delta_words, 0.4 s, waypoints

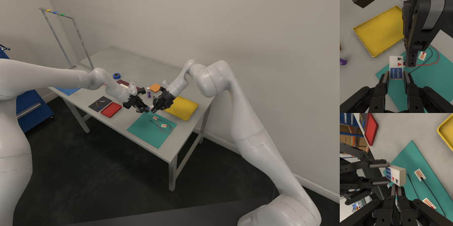R -86 652 624, -67 71 -22, 68 71 20, 3. L -145 651 636, 58 79 20, 31 1 -95, 29. Camera 742, 0 74 67, 100 0 0

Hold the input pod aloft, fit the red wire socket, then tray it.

R right 1 away 6 tipaway 1 cw 1 close 3 L right 5 down 1 near 6 tipnear 1 cw 1 close 29
